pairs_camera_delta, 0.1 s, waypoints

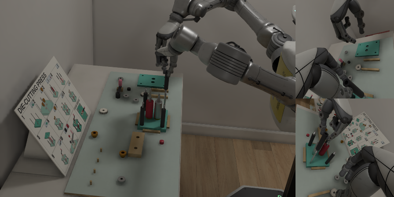R 84 -203 1760, -6 86 51, -71 33 -63, 29, tips 15 28 135, 25 73 136, 7 74 135, -11 44 71. L 78 -109 1623, -4 83 55, 56 48 -67, 4, tips 16 -36 134, 17 -64 136, 7 -49 68, -11 -46 60. Base. Camera 958, 5 -86 -51

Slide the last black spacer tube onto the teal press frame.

R: position x=-1 y=+0 z=-1 rotation rx=+0.3 ry=-0.1 rz=-0.1 grip=+1 thumb thumb_x=-1 thumb_y=+0 thumb_z=+0 index index_x=+1 index_y=+1 index_z=+0 middle middle_x=+0 middle_y=-1 middle_z=+0 ring ring_x=+0 ring_y=+0 ring_z=+0 | L: position x=-1 y=+3 z=+2 rotation rx=-0.2 ry=+0.0 rz=+0.0 grip=-4 thumb thumb_x=+0 thumb_y=-8 thumb_z=-2 index index_x=+0 index_y=+8 index_z=-2 middle middle_x=+0 middle_y=+0 middle_z=+1 ring ring_x=+0 ring_y=+1 ring_z=+1 | base forward=-1 left=-1 turn_left=+0.0
